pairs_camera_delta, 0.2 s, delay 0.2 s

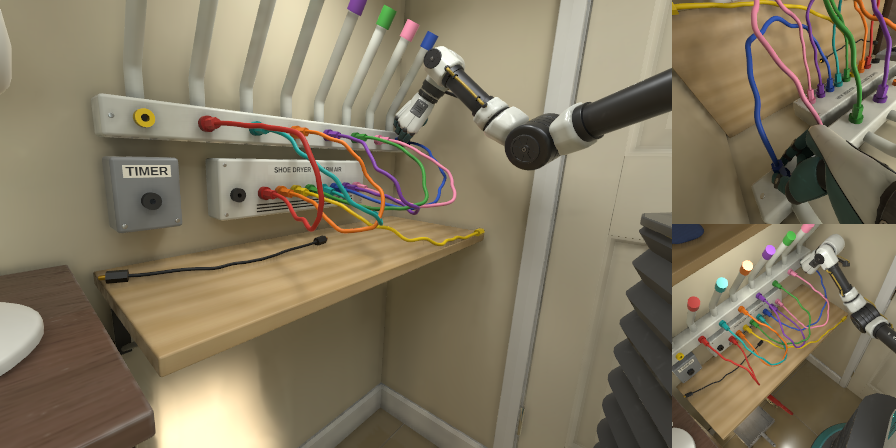R 209 -252 970, -14 34 93, -61 71 -35, 3, tips 17 35 124, 16 61 125, 7 45 63, -10 43 56, -22 42 51. Base. Camera 979, 3 -98 -20

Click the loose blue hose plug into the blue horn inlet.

position x=-8 y=-7 z=+10 rotation rx=-3.7 ry=-5.6 rz=-4.8 grip=-3 thumb thumb_x=-2 thumb_y=+26 thumb_z=-12 index index_x=+5 index_y=-30 index_z=-14 middle middle_x=+0 middle_y=+0 middle_z=+0 ring ring_x=+0 ring_y=-1 ring_z=+0 little little_x=+1 little_y=+0 little_z=+0 | base forward=+0 left=+0 turn_left=+0.0
